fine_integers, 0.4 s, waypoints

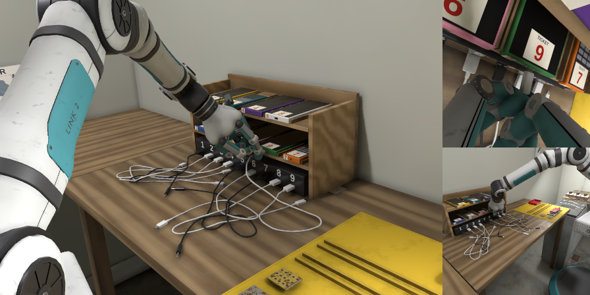R 630 436 82, 59 -27 -76, -31 -95 10, 4, tips 0 -2 138, -21 7 90, 5 13 148, 13 2 116, 11 -9 114. Base. Camera 103 -381 459, 45 83 -34, 86 -50 -7
62969,43603,8182,27536,-3844,9762,360,0,-232,13779,-2104,744,9012,496,1274,14790,1319,241,11555,1070,-880,11438,0,0,0

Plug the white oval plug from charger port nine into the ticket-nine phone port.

63493,43586,8305,27419,-3797,9876,0,0,-108,13744,-2004,668,9315,622,754,14620,1227,-385,11029,1272,-303,10918,6,12,-1
